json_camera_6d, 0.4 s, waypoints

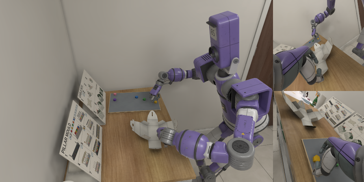R 158 83 1574, 3 84 54, -72 39 -58, 19, tips 17 23 107, 17 71 108, 6 44 74, -10 41 66. L 158 289 1080, 2 76 65, 10 65 -75, 10, tips 18 -29 106, 18 -65 108, 6 -43 74, -10 -40 66. Base. Camera 948, -3 -84 -54
{"right": {"position": [0.158, 0.083, 1.574], "rotation": [0.698, 0.373, -0.612, -0.716, 0.393, -0.577], "gripper": 0.019, "thumb": [0.017, 0.023, 0.107], "index": [0.017, 0.071, 0.108], "middle": [0.006, 0.044, 0.074], "ring": [-0.010, 0.041, 0.066]}, "left": {"position": [0.158, 0.289, 1.080], "rotation": [0.995, -0.076, 0.065, 0.099, 0.650, -0.754], "gripper": 0.010, "thumb": [0.018, -0.029, 0.106], "index": [0.018, -0.065, 0.108], "middle": [0.006, -0.043, 0.074], "ring": [-0.010, -0.040, 0.066]}, "base": [0.000, 0.000, 0.000]}

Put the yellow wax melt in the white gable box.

{"right": {"position": [0.158, 0.097, 1.584], "rotation": [0.698, 0.374, -0.611, -0.716, 0.393, -0.577], "gripper": 0.020, "thumb": [0.017, 0.023, 0.107], "index": [0.016, 0.071, 0.108], "middle": [0.006, 0.044, 0.074], "ring": [-0.010, 0.041, 0.066]}, "left": {"position": [0.158, 0.289, 1.080], "rotation": [0.995, -0.076, 0.065, 0.099, 0.650, -0.754], "gripper": 0.011, "thumb": [0.018, -0.029, 0.106], "index": [0.018, -0.065, 0.108], "middle": [0.006, -0.043, 0.074], "ring": [-0.010, -0.040, 0.066]}, "base": [0.000, 0.000, 0.000]}
